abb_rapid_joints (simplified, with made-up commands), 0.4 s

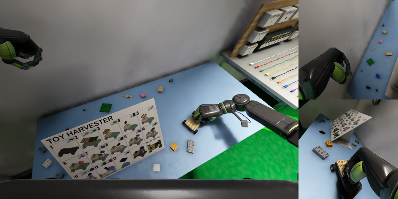R joints 35 61 -60 80 130 -67 -97, 377 -264 813, -9 33 -94, 2 94 33, 0, tips 21 44 80, 17 46 124, 6 43 74, -10 40 66, -23 38 59. L joints 105 85 -74 118 92 -83 24, 402 359 1173, -1 -1 -100, -99 17 1, 0, tips 17 -40 106, 19 -51 107, 6 -44 68, -10 -41 60, -22 -41 54. Torso joints 456. Base. Head 0 54. Camera 94 0 1416, 59 0 -81, 0 -100 0
T_ROB_R: MoveAbsJ [35.0,60.8,-59.7,80.4,130.4,-67.2,-97.0], v10, fine, tool0;
T_ROB_R: g_MoveTo 0.0;
T_ROB_R: Set_thumb [21.1,43.8,80.5];
T_ROB_R: Set_index [17.5,46.0,123.9];
T_ROB_R: Set_middle [6.4,43.3,74.2];
T_ROB_R: Set_ring [-9.8,40.1,66.2];
T_ROB_R: Set_little [-22.7,38.3,59.3];
T_ROB_L: MoveAbsJ [105.4,85.0,-74.0,117.7,91.6,-83.2,24.4], v10, fine, tool0;
T_ROB_L: g_MoveTo 0.0;
T_ROB_L: Set_thumb [17.4,-39.5,105.6];
T_ROB_L: Set_index [19.4,-51.2,107.3];
T_ROB_L: Set_middle [6.4,-44.1,67.7];
T_ROB_L: Set_ring [-10.0,-41.5,60.1];
T_ROB_L: Set_little [-21.6,-40.6,54.4];
Set_torso [456.4];
Set_base [0.0,0.0,0.0];
Set_head [0.0,54.0];

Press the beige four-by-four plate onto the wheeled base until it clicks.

T_ROB_R: MoveAbsJ [34.7,61.1,-59.5,80.4,130.6,-67.4,-97.5], v10, fine, tool0;
T_ROB_R: Set_thumb [21.0,43.9,80.8];
T_ROB_R: Set_index [17.1,48.5,124.4];
T_ROB_R: Set_middle [6.4,43.3,74.1];
T_ROB_R: Set_ring [-9.8,40.1,66.1];
T_ROB_R: Set_little [-22.7,38.4,59.2];
T_ROB_L: Set_thumb [17.4,-40.9,104.7];
T_ROB_L: Set_index [20.3,-50.1,106.8];
T_ROB_L: Set_middle [6.4,-43.9,67.5];
T_ROB_L: Set_little [-21.3,-40.6,54.4];
Set_base [0.0,0.1,0.0];
